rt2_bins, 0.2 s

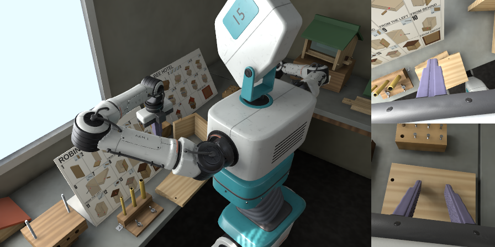R 503 -655 35, 53 8 -84, 16 -99 0, 51. L 384 156 230, 12 -11 -99, -5 -99 11, 0. Base. Camera -358 675 985, 59 -53 -61, -67 -74 -1

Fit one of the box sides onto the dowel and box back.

0 107 124 128 128 128 128 153 128 128 128 128 128 128 254 128 128 128
